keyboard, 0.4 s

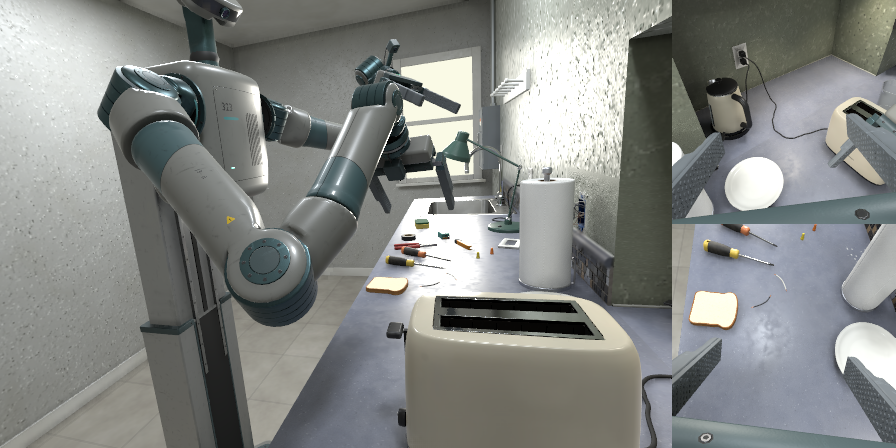R 164 132 773, 35 76 55, 88 -6 -48, 128. L 247 -82 893, 51 45 -73, -77 -12 -62, 128. Camera 1336, -2 20 98, 100 9 0

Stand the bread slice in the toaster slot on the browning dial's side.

R> d1 f55 w80 k2 q1 j2
